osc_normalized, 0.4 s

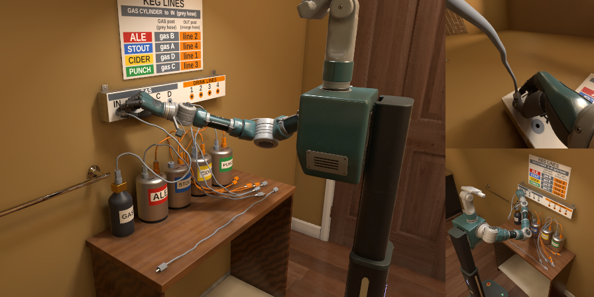R 736 82 450, 82 50 -28, -8 58 81, 3, tips 17 37 123, 15 63 125, 7 46 62, -10 43 55, -22 42 51. Base. Camera -151 961 727, 46 -83 -32, -87 -49 1

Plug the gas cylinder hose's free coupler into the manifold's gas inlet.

[-0.023, 0.019, 0.005, 0.000, 0.005, 0.000, 0.88, -0.012, -0.197, 0.089, -0.035, 0.218, 0.098, 0.000, 0.000, 0.000, 0.000, 0.000, 0.000, 0.000, 0.000, 0.000, 0.003, 0.000, -0.001]
